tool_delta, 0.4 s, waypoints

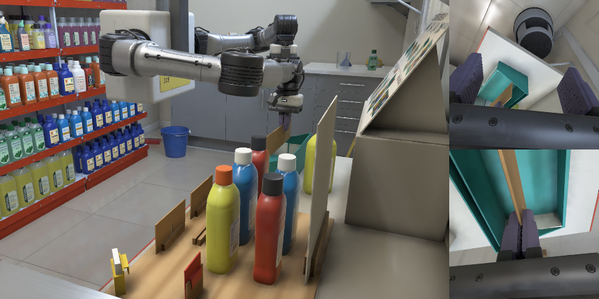R 197 324 1188, -2 100 -3, -92 0 40, 2. L 221 193 1478, 0 100 0, 100 0 6, 94. Camera 461, 1 32 95, 100 -2 0

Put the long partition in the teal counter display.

R498500507501497500498 L500500500
